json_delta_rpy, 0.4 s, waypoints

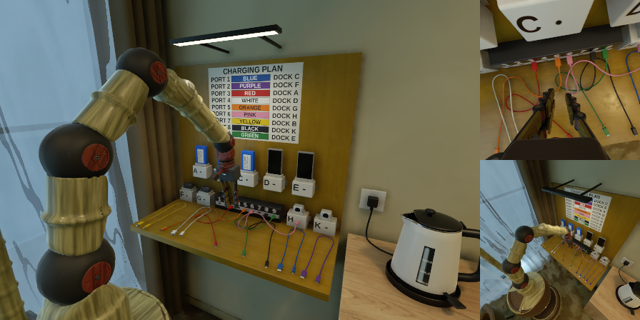R 641 -26 112, 18 -3 -98, -15 -99 0, 24. Base. Camera -181 -457 552, 87 42 -26, 43 -90 0

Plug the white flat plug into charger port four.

{"arm": {"position": {"x": -33.9, "y": 41.9, "z": -4.7}, "rotation": {"roll": 0.1, "pitch": 0.6, "yaw": -27.1}, "grip": 0.24}}
